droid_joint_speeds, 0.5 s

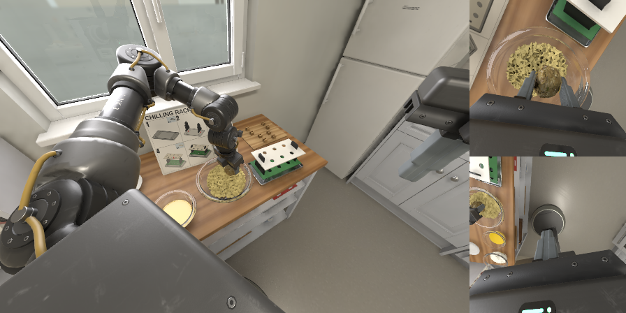R joints 161 10 -122 113 -44 58 -163, 377 -83 470, 0 0 -100, 0 -100 0, 0. L joints 107 44 -119 128 -67 -14 -21, 464 297 136, 23 1 -97, -19 -98 -5, 43. Torso joints 726. Base. Head 34 46. Camera 117 46 643, 58 39 -72, 57 -83 0

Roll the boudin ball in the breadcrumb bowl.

[0.00, 0.00, 0.00, 0.00, 0.00, 0.00, 0.00, 1.00, -0.04, 0.13, -0.04, 0.23, -0.05, -0.30, 0.58, 0.61, 0.000, 0.000, 0.000, 0.000, 0.00, 0.00]
